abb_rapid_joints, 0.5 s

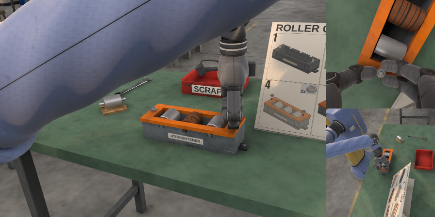R joints 130 48 -125 116 -75 21 118, 678 -315 920, 0 0 -100, 81 58 0, 7, tips 0 -18 158, 15 9 160, -15 15 160. Torso joints 515. Base. Camera 63 -713 1306, 63 65 -42, 69 -72 -8
MoveAbsJ [130.0,47.6,-125.0,116.1,-75.4,21.4,117.7], vmax, fine, tool0;
g_MoveTo 7.2;
Set_thumb [0.0,-17.8,158.2];
Set_index [15.2,9.3,159.5];
Set_middle [-15.2,14.7,159.9];
Set_torso [515.1];
Set_base [0.0,0.0,0.0];

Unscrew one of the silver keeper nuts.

MoveAbsJ [132.5,46.4,-128.9,116.2,-72.5,22.4,62.7], vmax, fine, tool0;
g_MoveTo 0.0;
Set_thumb [0.0,-12.8,156.2];
Set_index [15.2,7.6,158.4];
Set_middle [-15.2,11.0,158.5];
Set_base [0.1,0.2,0.0];
